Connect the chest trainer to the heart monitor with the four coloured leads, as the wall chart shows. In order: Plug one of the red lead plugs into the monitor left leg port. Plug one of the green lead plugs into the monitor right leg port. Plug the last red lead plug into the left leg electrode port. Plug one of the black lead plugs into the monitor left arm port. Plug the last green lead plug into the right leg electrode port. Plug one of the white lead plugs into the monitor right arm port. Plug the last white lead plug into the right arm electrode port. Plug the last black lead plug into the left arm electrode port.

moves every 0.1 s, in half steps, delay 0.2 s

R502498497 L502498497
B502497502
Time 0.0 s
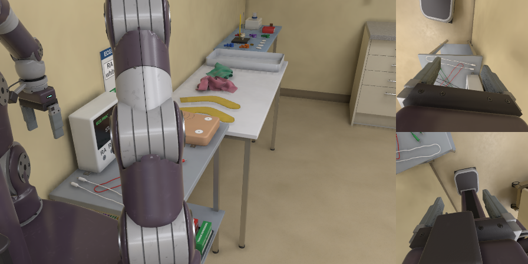C528 R464619442500600500588500452094e473525384 L387619476500600500412500548094e393522419

B507488506
B513476512
B519465518
B525457522
B529450525
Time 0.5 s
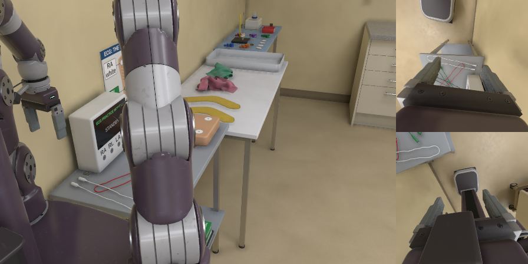C528 R471618442501600500589499455094e483525385 L393619474500600500411500545094e402522417

L501500503 B531447527
R496500502 B532446528
B530448527
B526453524
B522461520
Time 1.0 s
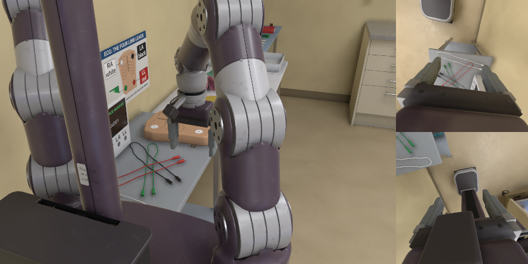C528 R496619449500600500593500464094e512525392 L415619472500600500407500536094e428522416

B517471514
B510482509
B504493504
B503497503
B506496505
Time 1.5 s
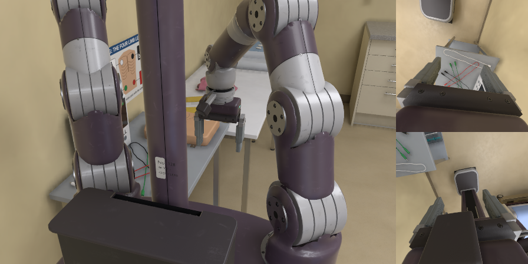C528 R508619452500600500595500468094e526525397 L426619472499600500405499532094e441522416

B511492508
B516488511
B521483515
B525480519
B528478522
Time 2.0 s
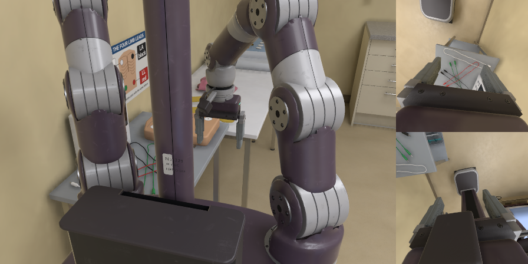C528 R512619458500600500596500473094e532525403 L430619475500600500404500528094e447522420

B532475524
B536472527
B539470530
B543467532
B546465534
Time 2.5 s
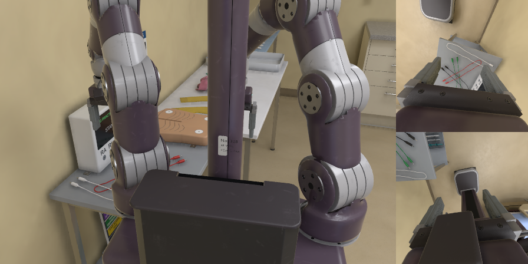C528 R520619472500600500598499481094e547525420 L437619481500600500402500519094e460522429

B549463536
B551461538
B553459540
B555458542
B557457542
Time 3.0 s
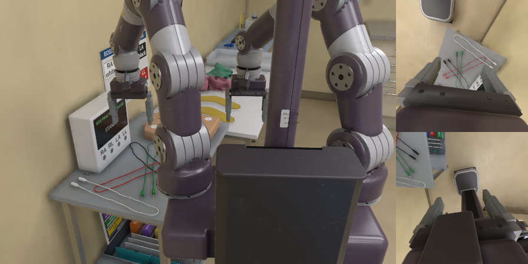C528 R533619496500600500600500495094e566525448 L449619493500600500400500505094e479522445

B559456543
B559456544
B559455544
B560455544
B560455544
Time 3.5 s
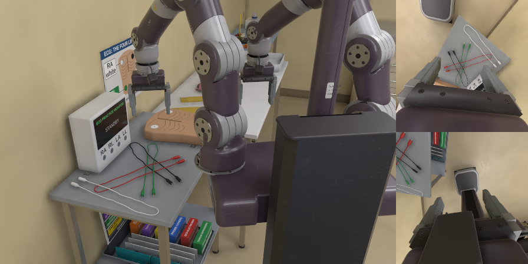C528 R543619525500600500599500511094e583525484 L460619509500600500401500489094e498522466

B560456545
B559456544
B557457542
B556457542
B554459541
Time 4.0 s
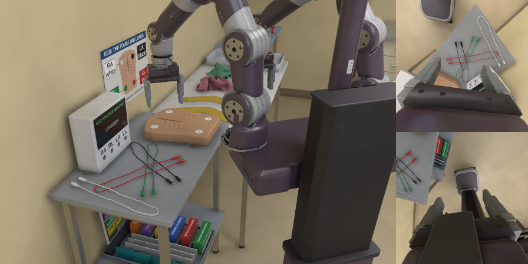C528 R548619560500600500596500529094e594525522 L470619529500600500404500472094e513522491

B552461539
B549463536
B547464535
B544466533
B541469531
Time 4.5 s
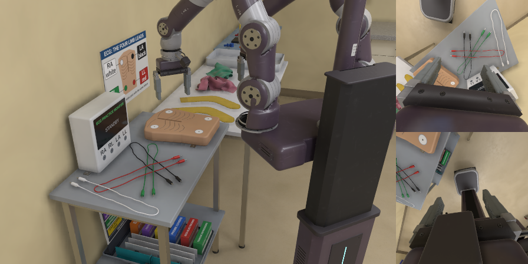C528 R547619584500600500591500541094e599525556 L474619544500600500409500460094e523522513

B536472527
B533474525
B529477522
B525480519
B521483516
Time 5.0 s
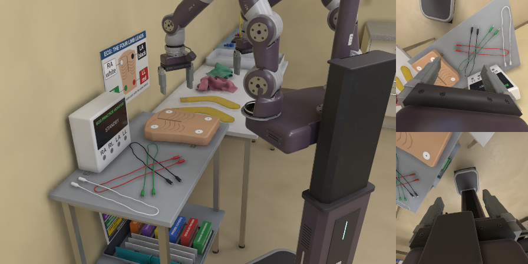C528 R545619603500600500587500550094e599525581 L476619556500600500413500451094e528522530

B517487513
B513490509
B508493506
hold
hold
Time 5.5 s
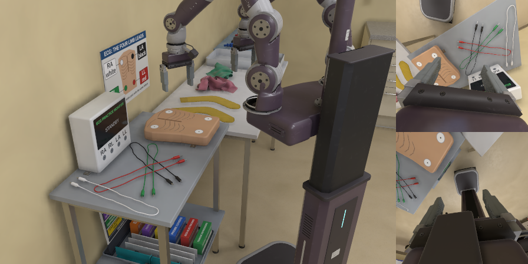C528 R543619612500600500584500554094e599525591 L476619561500600500415500447094e529522538

hold
hold
hold
hold
hold
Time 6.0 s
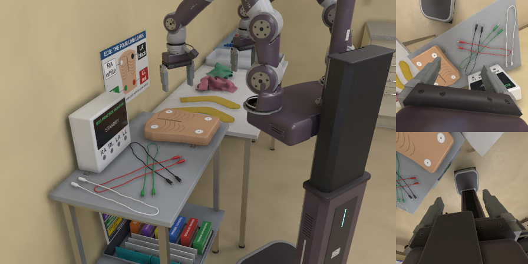C528 R543619611500600500584500554094e598525592 L476619560500600500415500447094e529522538

hold
hold
R503500499 L503500499
R503508499e500510500 L503508499e500510500
R503522499e500524500 L503522499e500524500
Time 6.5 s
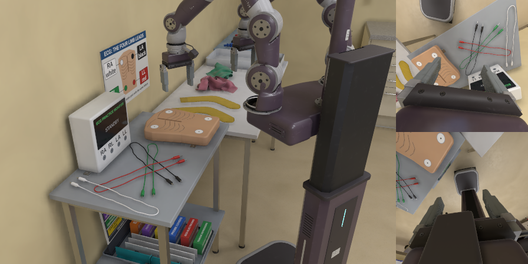C528 R543619611500600500584500554094e598525592 L476619561500600500415500447094e529522538

R503534499e500536500 L503534499e500536500
R503544499e497542501 L503544499e497542501
R503552499e496544502 L503550499e496544502
R503546499e497544501 L503544499e497542501
R503540499e500542500 L503540499e500542500
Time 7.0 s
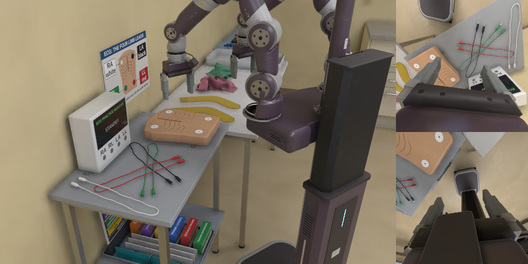C528 R543629611500600500584500554094e598534592 L476630561500600500415500447094e528531538

R503538499e500540500 L504538501e501542498
R504540501e500540500 L504538501e500540500
R503540499e500540500 L503538499e500540500
R503538499e500542500 L503540499e500542500
R503538499e500542500 L503538499e500542500
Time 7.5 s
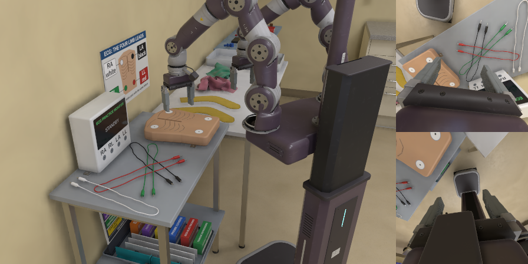C528 R543641611500600500584500554094e598546592 L477641561500600500415500447094e528543539

R503540499e500542500 L503538499e500542500
R503540499e500542500 L503538499e500540500
R503538499e500542500 L503538499e500540500
R503532499e503540499 L503534499e504540498
R503522499e507534497 L503522499e507536497
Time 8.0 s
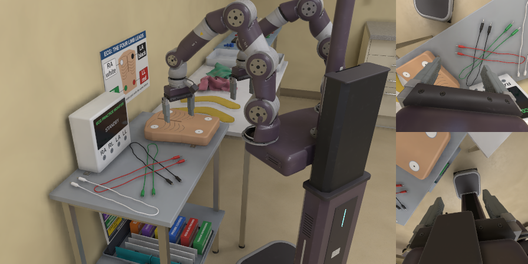C528 R543653611500600500584500554094e598557592 L476653561500600500415500447094e528554539

hold
hold
hold
R503502499
L503500499
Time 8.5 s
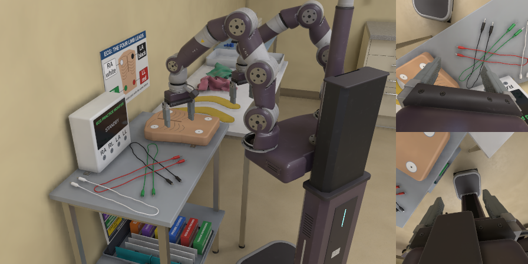C528 R543654611500600500584500554094e599561592 L477655561500600500415500447094e529558538

L500500500499504502460
L492500502491528513460
L483500503482556527460
L478504504479570532480
L475510505480576530500
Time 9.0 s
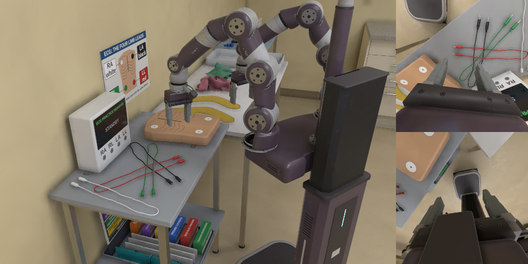C528 R543655611500600500584500554094e598561592 L474655561490599494407489466054e531558539

L475512505484578528500
L475514505485580526500
L478514504488582526500
L481514504489582524500
L481514504491580525500
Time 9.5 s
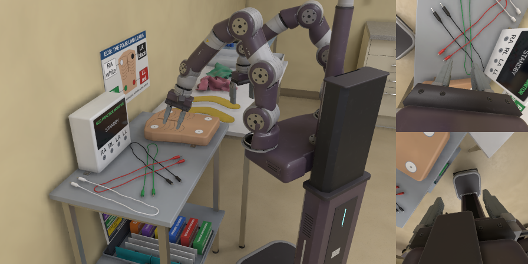C528 R543655611500600500584500554094e598561592 L466660563460591501418464545045e533558539

L482516502492580523500
L484516502494580523500
L486514503496580521500
L489514502497578522500
L490516501500578522500
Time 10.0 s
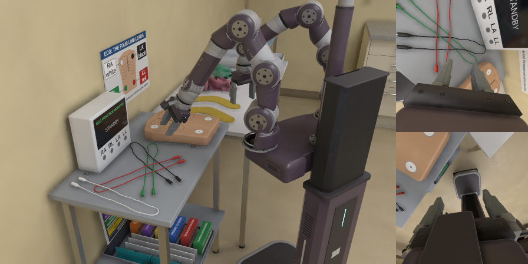C528 R543655611500600500584500554094e598561592 L462664564452583529479457588045e529560536

L490514501500578522500
L492514502502578523500
L494516501503576524500
L497516501504574522500
L497516501504574522500
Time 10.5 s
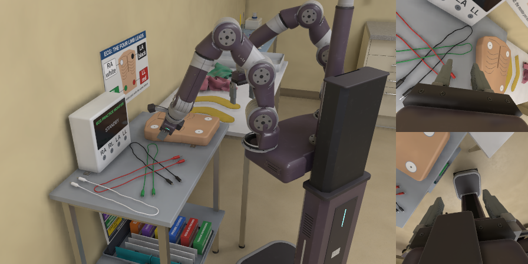C528 R543655611500600500584500554094e598561592 L459668565467575558544459579045e514566530

L499516502506576523500
L501516503506576523500
L503516502507574522500
L504516501509574523500
L506518502509576523500
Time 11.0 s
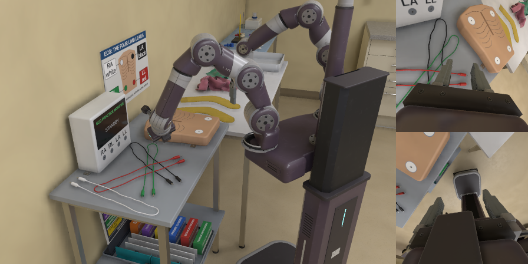C528 R543655611500600500584500554094e599561592 L459674565504567574594472520045e498577525

L508520503507574522500
L511520502508574520500
L515520503507576519500
L517522504505574518500
L518524505503572517500
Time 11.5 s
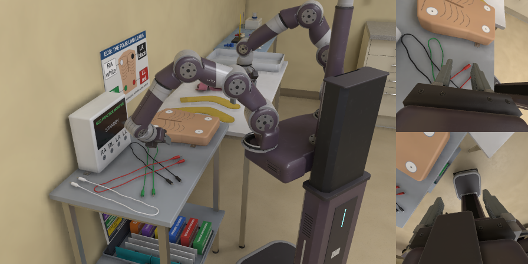C528 R543655611500600500584500554094e599561592 L461679565538565565590490457045e485590528

L521526504503570514500
L523530506501560510500
L522532507499546509500
L514520504499524504500
L507506500499508502500
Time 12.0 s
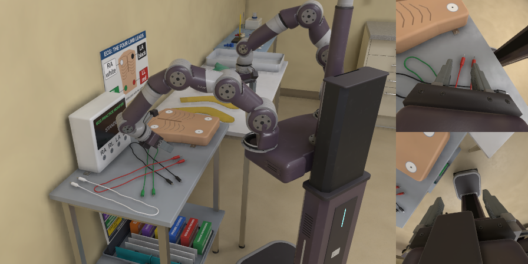C528 R543655611500600500584500554094e599561592 L466687567562570535549500413045e480599538

hold
L503498499
hold
hold
L504496501
hold
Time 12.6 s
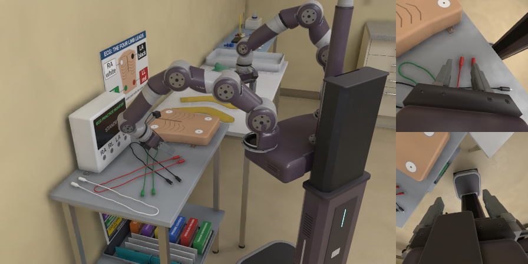C528 R543655611500600500584500554094e599561592 L466688567562571534548500413045e480600539

hold
hold
L516512506502502501482
L528528512502504501500
L530532513500504500500
L525530509500504500500
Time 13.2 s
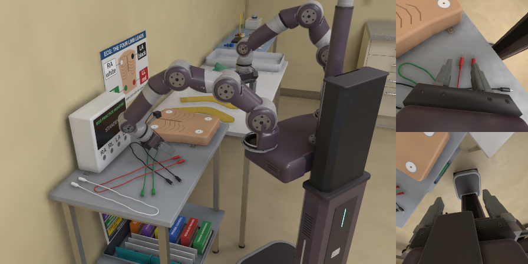C528 R543655611500600500584500554094e599561592 L469691568562571534547500412027e480600540

L517528504
L511522502
L503516502
L502510501
L503506499
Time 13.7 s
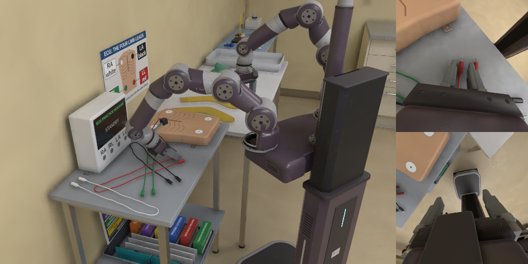C528 R543655611500600500584500554094e599561592 L472698570563570533546500411027e479604542

hold
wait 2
L501500498
L501496498
hold
L501498498499502502474
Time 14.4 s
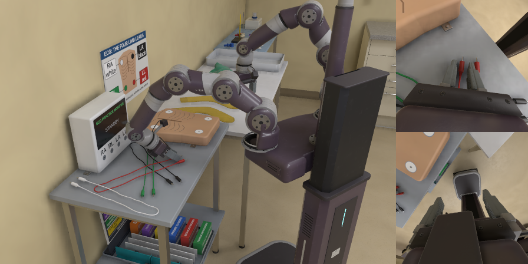C528 R543655611500600500584500554094e598561592 L472698570563570533546500411027e479605542

hold
L503498499502500501500
hold
L503494499500498500500
L500476500494494501500
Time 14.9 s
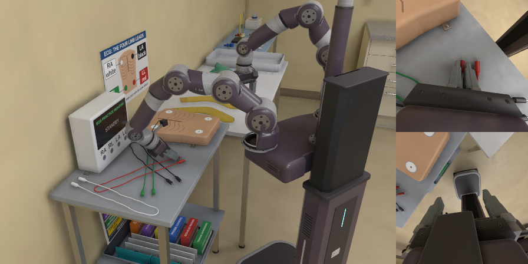C528 R543655611500600500584500554094e599561592 L472698570563571532545501411011e479604542

L496456502489488505500
L488442507481474511500
L478438512470458516500
L467446517466448518500
L462460518469442521500
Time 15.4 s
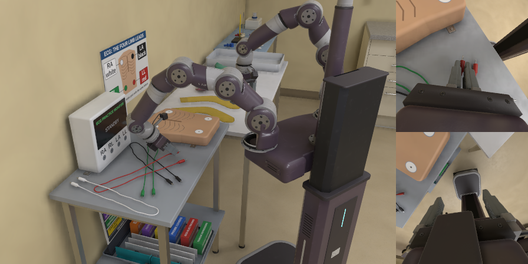C528 R543655611501600500584500554094e599561592 L469688571551580533562492422011e486591542

L459474518473438523500
L459480518476436522500
L461486519483432522500
L461492519487430523500
L462498518493430524500
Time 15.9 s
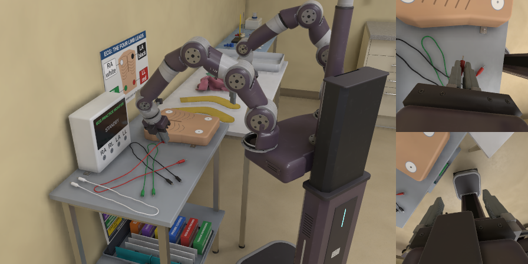C528 R543655611501600500584500554094e598561592 L458681576515594530596494472011e497579544

L464500517498430525500
L466504516505428525500
L467506517511428524500
L468508515516432523500
L469508513520436521500
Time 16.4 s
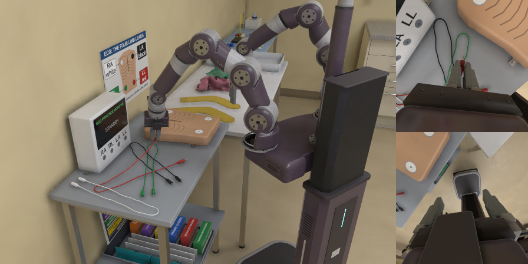C528 R543655611500600500584500554094e598561592 L447682581476593527592513538011e503576548

L473510511521444519500
L476510511522450517500
L473510511527452518500
L469510513529452517500
L460508517532456517500
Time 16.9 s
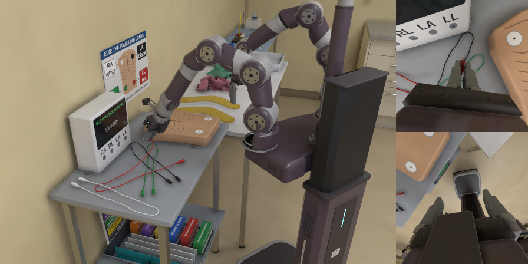C528 R543655611500600500584500554094e598561592 L440685585450583525562514578011e511587549

L453504519530464516500
L459502518518478509500
L467498514
L481498507502500501500
hold
